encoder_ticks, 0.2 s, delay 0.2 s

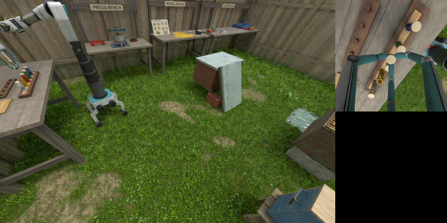R joints 69 22 -78 108 72 -100 -89, 517 15 945, 0 0 -100, -99 15 0, 22, tips 0 -18 199, 15 8 199, -15 9 199. Torso joints 427. Base. Camera 110 1598 1446, -47 -52 -72, -77 63 5
2834,2297,1165,3272,2866,912,1034,22,0,-18,199,15,8,199,-15,9,199,427,0,0,2048

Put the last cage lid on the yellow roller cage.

2843,2108,1133,3126,2839,923,1080,7,0,-9,197,3,2,195,-3,1,195,427,0,0,2048
